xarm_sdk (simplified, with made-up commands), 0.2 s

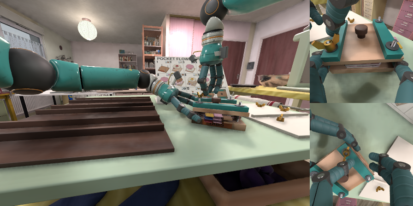R 572 -152 885, 9 -10 -99, 64 -76 13, 28, tips 0 -22 145, 12 23 147, -12 23 147. L 525 -104 823, -32 -85 -43, -93 37 -6, 117, tips 0 69 146, 12 -66 146, -12 -65 148. Base. Camera 183 9 924, 97 9 -23, 9 -100 0
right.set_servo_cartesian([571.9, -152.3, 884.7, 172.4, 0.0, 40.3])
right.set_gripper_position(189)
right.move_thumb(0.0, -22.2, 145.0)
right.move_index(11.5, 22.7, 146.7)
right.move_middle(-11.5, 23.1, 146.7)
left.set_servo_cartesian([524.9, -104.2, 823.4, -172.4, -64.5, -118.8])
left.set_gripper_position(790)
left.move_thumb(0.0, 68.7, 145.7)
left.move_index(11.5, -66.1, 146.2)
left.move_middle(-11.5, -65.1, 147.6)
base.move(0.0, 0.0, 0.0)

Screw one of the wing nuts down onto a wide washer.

right.set_servo_cartesian([577.0, -168.9, 904.6, 172.7, 0.0, 38.5])
right.set_gripper_position(162)
right.move_thumb(0.0, -20.7, 146.1)
right.move_index(11.5, 18.2, 146.7)
right.move_middle(-11.5, 18.6, 146.7)
left.set_servo_cartesian([527.1, -103.6, 820.8, -170.2, -64.2, -120.7])
left.set_gripper_position(690)
left.move_thumb(0.0, 35.7, 148.8)
left.move_index(11.5, -52.8, 148.9)
left.move_middle(-11.5, -32.7, 150.3)
base.move(0.1, -0.1, 0.0)
